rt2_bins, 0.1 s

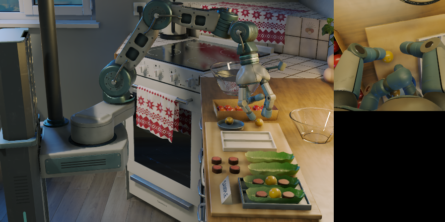R 582 -121 55, 12 -30 -94, -93 -37 0, 30, tips 0 -22 158, 39 0 158, 0 27 158, 23 0 98. Base. Camera 14 -1456 566, 19 92 -33, 98 -20 0

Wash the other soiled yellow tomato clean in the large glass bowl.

0 123 130 138 129 129 116 207 128 128 128 128 128 128 128 128 128 128 128 128 128 128 128
